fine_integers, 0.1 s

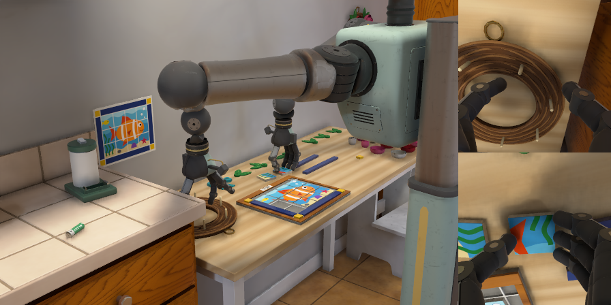R 571 -137 743, 0 1 -100, -1 -100 -1, 39, tips 0 -29 145, 23 28 147, 0 28 147, -23 28 146. L 379 385 821, 1 -2 -100, -12 99 -2, 60, tips 0 39 145, 23 -101 131, 0 -38 147, -23 -102 129. Base. Camera -686 1192 1410, 72 -62 -32, -66 -75 -3
57139,-13739,74309,-31274,84,-15,3921,0,-2890,14471,2303,2775,14670,0,2802,14680,-2303,2762,14642,37948,38512,82096,-1811,31279,-253,5996,0,3949,14527,2303,-10072,13091,0,-3818,14664,-2303,-10215,12919,0,0,0

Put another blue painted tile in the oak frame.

57140,-13754,74228,-31270,94,-43,3468,0,-2500,14468,2303,2797,14678,0,2733,14619,-2303,2776,14646,37966,38514,82087,-1811,31278,-255,5978,0,4011,14537,2303,-10337,12833,0,-3783,14661,-2303,-10223,12910,-7,-8,3
